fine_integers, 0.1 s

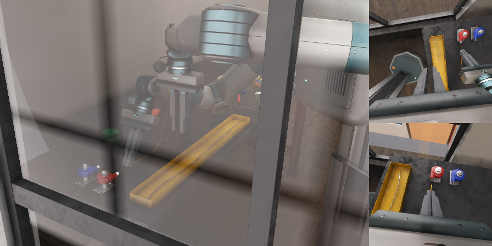R 563 -356 51, 40 30 -87, 59 -80 0, 1. L 438 -223 210, 0 0 -100, 59 -81 0, 16. Camera 836 731 654, -37 -85 -39, -92 39 1
56297,-35609,5073,-27434,-9052,-7340,119,43831,-22261,21006,29843,9805,11,1566

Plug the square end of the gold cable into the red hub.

56513,-35432,5090,-27415,-9049,-7362,37,43797,-22264,21010,29842,9805,13,1566
